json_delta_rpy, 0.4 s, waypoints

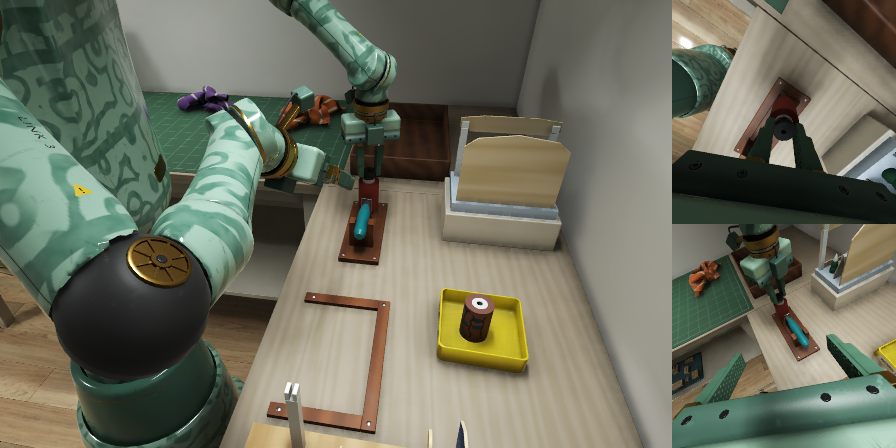R 388 -26 222, 46 62 -63, 80 -60 0, 110. L 520 156 118, 0 0 -100, 100 3 0, 25. Base. Camera 333 -662 580, 11 80 -58, 99 -15 -2

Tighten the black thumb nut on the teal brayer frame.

{"right": {"position": {"x": 0.0, "y": -0.1, "z": 0.0}}, "left": {"position": {"x": -0.5, "y": -0.3, "z": -0.5}, "rotation": {"roll": 0.0, "pitch": 0.0, "yaw": -22.1}, "grip": 0.18}}
